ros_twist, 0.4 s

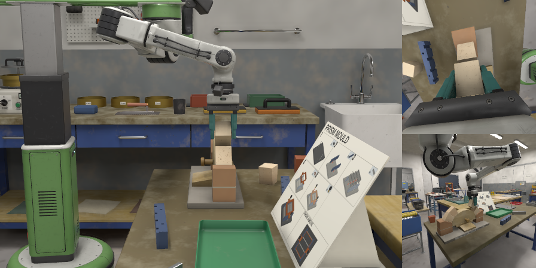R 490 -385 1017, -1 -10 -100, -99 13 0, 52. Base. Camera 244 -1806 1287, 12 98 -18, 99 -13 0

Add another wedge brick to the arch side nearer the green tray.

twist: {linear: {x: 0.000, y: 0.001, z: -0.050}, angular: {x: 0.02, y: 0.00, z: 0.00}}
gripper: {position: 0.042}
cmd_vel: {linear: {x: 0.000, y: 0.000}, angular: {z: 0.000}}
